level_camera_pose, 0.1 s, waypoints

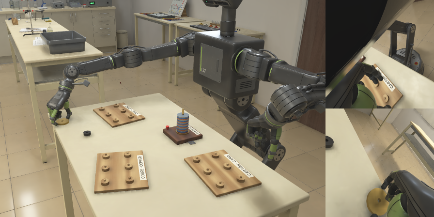R -443 602 1260, 0 100 1, -45 1 -89, 38, tips 15 11 113, 15 83 114, 6 44 75, -10 40 66, -21 39 60. L 302 470 804, 0 100 0, 13 0 -99, 55, tips 15 -12 124, 24 -81 125, 7 -82 126, -9 -40 66, -21 -39 59. Base. Camera 605, 0 39 92, 100 0 0
R389650565500600501455501411038t500500500i500500500m500500500r500500500l500500500 L576617451500600500513500401055t500500500i500500500m500500500r500500500l500500500 B500500500

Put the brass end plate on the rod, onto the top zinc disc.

R390652565500600501455501411033t501504495i501495494 L575617451500600500513500401056t500501500r500500499l499500500
